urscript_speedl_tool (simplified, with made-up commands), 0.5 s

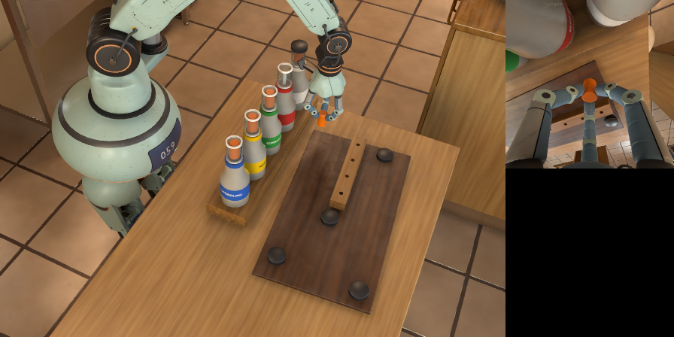R 202 1038 1086, 1 100 1, 97 -1 25, 20, tips 0 -18 146, 16 9 146, -15 8 146. Base. Camera 1145, 1 76 65, 100 -1 0

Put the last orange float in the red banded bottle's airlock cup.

speedl(in_tool([0.021, -0.038, -0.211, 0.00, 0.00, -0.30]), a=5)
rq_move(247)
set_thumb([0.000, 0.000, 0.000])
set_index([0.000, 0.000, 0.000])
set_middle([0.000, 0.000, 0.000])
set_base([0.000, 0.000, 0.000])
